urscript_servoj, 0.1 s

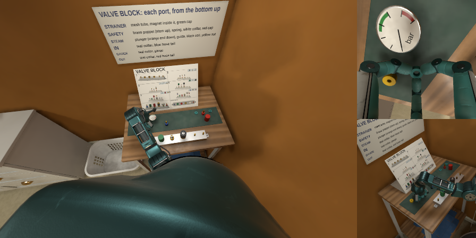R joints -53 24 88 -19 -77 -151, 399 371 16, 0 0 -100, -92 -39 0, 18, tips 0 -17 136, 15 8 136, -16 9 135. Torso joints 693. Base. Head 20 57. Camera 96 24 725, 51 18 -84, 34 -94 0
servoj([-0.9326, 0.4217, 1.5390, -0.3388, -1.3516, -2.6392])
rq_move(223)
set_thumb([0.000, -0.017, 0.136])
set_index([0.015, 0.008, 0.136])
set_middle([-0.016, 0.009, 0.135])
set_torso([0.693])
set_base([0.000, 0.000, 0.0000])
set_head([0.3430, 0.9954])

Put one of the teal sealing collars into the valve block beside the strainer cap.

servoj([-0.9456, 0.3914, 1.7425, -0.3683, -1.5340, -2.6446])
rq_move(249)
set_thumb([0.000, -0.015, 0.134])
set_index([0.010, 0.006, 0.133])
set_middle([-0.012, 0.006, 0.133])
set_base([0.000, 0.000, 0.0001])
